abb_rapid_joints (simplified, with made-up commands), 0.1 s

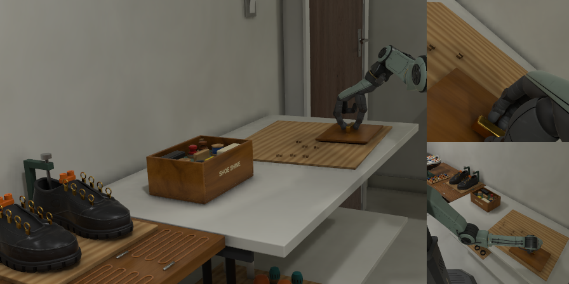R joints 101 34 64 34 -78 -62, 80 -660 47, 3 -2 -100, 76 -64 4, 21, tips 20 36 148, 31 76 150, 8 76 150, -13 48 79. Torso joints 645. Base. Camera 939 1102 481, -20 -95 -24, -97 22 -5
MoveAbsJ [100.8,33.8,64.1,34.0,-78.5,-61.9], v10, fine, tool0;
g_MoveTo 21.1;
Set_thumb [19.7,35.7,148.5];
Set_index [31.0,75.7,150.0];
Set_middle [8.0,76.1,150.0];
Set_ring [-13.3,48.5,79.5];
Set_torso [644.5];
Set_base [0.0,0.0,0.0];

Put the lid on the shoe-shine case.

MoveAbsJ [100.8,33.9,63.5,34.1,-78.1,-62.1], v30, fine, tool0;
g_MoveTo 20.8;
Set_thumb [19.9,35.6,148.4];
Set_index [30.2,75.6,150.0];
Set_middle [7.9,75.9,149.3];
Set_ring [-13.3,48.8,79.3];
